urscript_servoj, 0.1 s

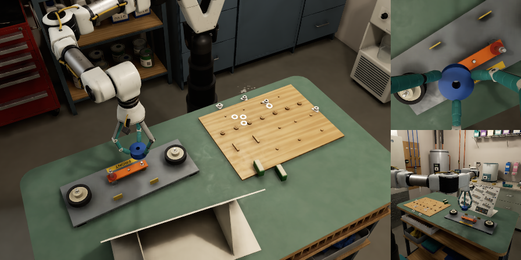R joints 90 77 -88 87 -91 91 -22, 486 -483 137, -1 0 -100, -85 -52 1, 50, tips 0 -31 199, 28 17 199, -26 16 199. Torso joints 397. Base. Camera 1289 -651 1066, -62 29 -73, 45 89 -2
servoj([1.5766, 1.3511, -1.5388, 1.5241, -1.5818, 1.5966, -0.3771])
rq_move(182)
set_thumb([0.000, -0.031, 0.199])
set_index([0.028, 0.017, 0.199])
set_middle([-0.026, 0.016, 0.199])
set_torso([0.397])
set_base([0.000, 0.000, 0.0000])

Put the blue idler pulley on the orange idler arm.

servoj([1.5647, 1.4291, -1.5235, 1.4439, -1.5908, 1.5999, -0.5350])
rq_move(203)
set_thumb([0.000, -0.020, 0.196])
set_index([0.011, 0.008, 0.195])
set_middle([-0.010, 0.008, 0.194])
